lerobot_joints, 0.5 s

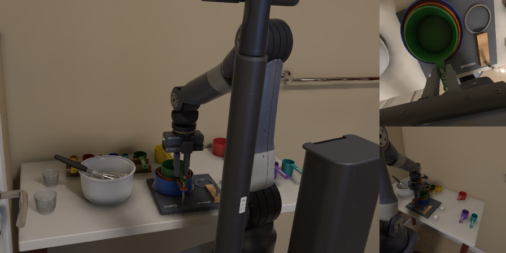R joints -2 9 112 0 59 16, 359 11 942, 0 0 -100, -24 -97 0, 15. Torso joints 445. Base. Camera -577 593 1491, 79 -51 -35, -52 -85 7
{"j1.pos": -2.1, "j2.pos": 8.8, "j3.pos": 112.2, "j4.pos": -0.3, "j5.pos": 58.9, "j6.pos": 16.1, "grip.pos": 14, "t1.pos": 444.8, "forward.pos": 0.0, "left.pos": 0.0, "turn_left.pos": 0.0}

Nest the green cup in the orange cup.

{"j1.pos": -1.8, "j2.pos": 10.2, "j3.pos": 113.3, "j4.pos": 0.2, "j5.pos": 56.2, "j6.pos": 15.6, "grip.pos": 7, "t1.pos": 444.9, "forward.pos": 0.0, "left.pos": 0.0, "turn_left.pos": 0.0}
